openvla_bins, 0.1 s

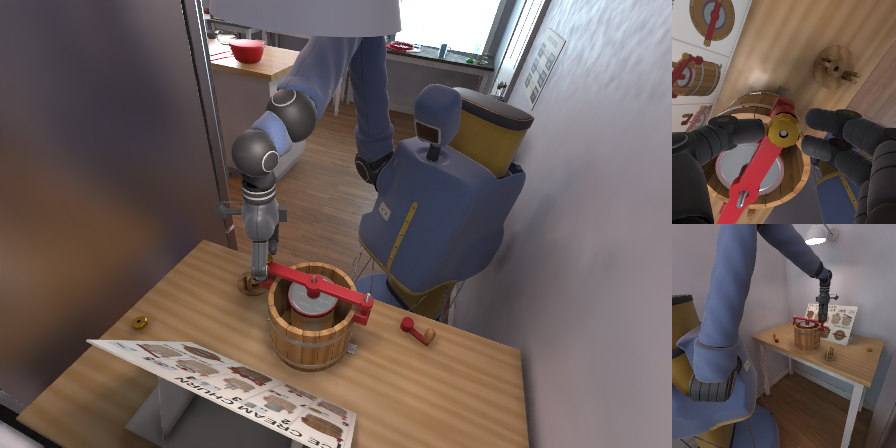R -156 82 689, -9 76 65, -6 -66 75, 37, tips 0 -30 158, 15 29 160, -15 28 160. Base. Camera 738, 8 -76 -65

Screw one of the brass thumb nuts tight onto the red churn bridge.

128 128 128 131 101 103 62 128 128 128 128 128 128 128 128 128 128 128 128
